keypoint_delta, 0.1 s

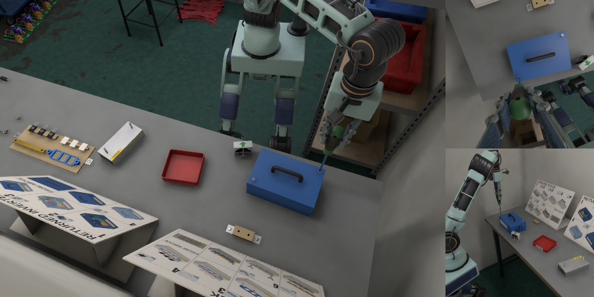R 241 630 419, 1 100 0, -92 1 40, 30. Base. Camera 875, -5 84 53, 100 5 0

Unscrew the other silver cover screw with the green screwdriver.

R500500500472500512528500488 B500500500
